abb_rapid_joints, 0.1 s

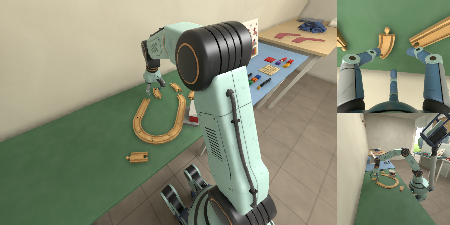R joints 11 17 82 4 52 -76, 598 -108 62, 25 -4 -97, 44 90 8, 67, tips 0 -42 147, 36 20 147, -35 21 146. Torso joints 24. Base. Camera 83 163 504, 52 -40 -76, -61 -79 0
MoveAbsJ [11.4,17.4,81.9,4.0,52.5,-76.3], vmax, fine, tool0;
g_MoveTo 66.7;
Set_thumb [0.0,-41.7,146.5];
Set_index [35.9,20.3,146.6];
Set_middle [-35.5,20.5,146.5];
Set_torso [24.2];
Set_base [0.0,0.0,0.0];

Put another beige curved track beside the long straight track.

MoveAbsJ [12.7,27.3,65.1,2.8,70.6,-80.7], vmax, fine, tool0;
g_MoveTo 66.9;
Set_thumb [0.0,-42.2,146.4];
Set_index [36.1,20.4,146.7];
Set_middle [-35.3,20.7,146.4];
Set_base [-0.1,-0.1,0.0];
